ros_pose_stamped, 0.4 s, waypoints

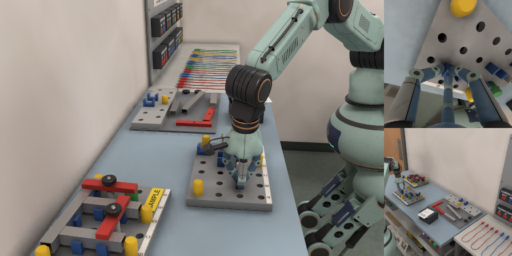R 395 465 899, 1 -16 -99, 2 -99 16, 6, tips 0 -17 147, 6 5 146, -7 5 146. Base. Camera 425 1221 1370, 11 -91 -41, -99 -12 0
pose: {position: {x: 0.3953, y: 0.4645, z: 0.8988}, orientation: {x: 0.997, y: 0.009, z: 0.006, w: 0.078}}
gripper: {position: 0.0058}
thumb: {thumb_x: 0.0000, thumb_y: -0.0165, thumb_z: 0.1469}
index: {index_x: 0.0064, index_y: 0.0047, index_z: 0.1459}
middle: {middle_x: -0.0068, middle_y: 0.0046, middle_z: 0.1458}
base: {forward: 0.0000, left: 0.0000, turn_left: 0.000}

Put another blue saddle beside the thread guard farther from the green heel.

pose: {position: {x: 0.3953, y: 0.4645, z: 0.8979}, orientation: {x: 0.997, y: 0.009, z: 0.006, w: 0.078}}
gripper: {position: 0.0242}
thumb: {thumb_x: 0.0000, thumb_y: -0.0239, thumb_z: 0.1460}
index: {index_x: 0.0172, index_y: 0.0106, index_z: 0.1459}
middle: {middle_x: -0.0176, middle_y: 0.0105, middle_z: 0.1457}
base: {forward: 0.0000, left: -0.0001, turn_left: 0.000}
